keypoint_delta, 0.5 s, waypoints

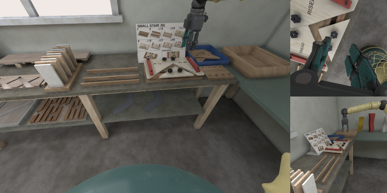R 247 260 674, 0 100 1, 21 1 -98, 44. Base. Head -2 45. Camera 493, 0 71 71, 100 0 0

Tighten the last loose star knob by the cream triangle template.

R504428481499500499499499499 B500500500
